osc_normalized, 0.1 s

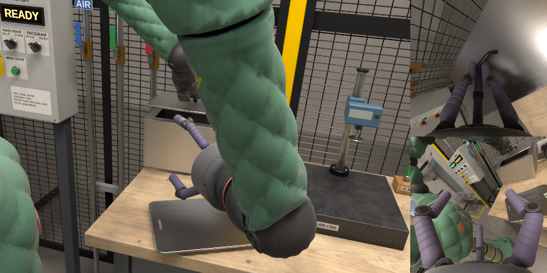R 406 -207 1243, 10 99 -7, 99 -10 -6, 102. L 708 318 1150, 50 57 -66, 44 -82 -37, 14. Camera 118 -694 1497, 50 78 -38, 85 -51 7

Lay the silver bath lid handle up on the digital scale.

[0.000, 0.000, 0.000, 0.000, 0.000, 0.000, -1.00, -0.002, -0.005, -0.001, 0.000, 0.000, 0.000, 1.00]
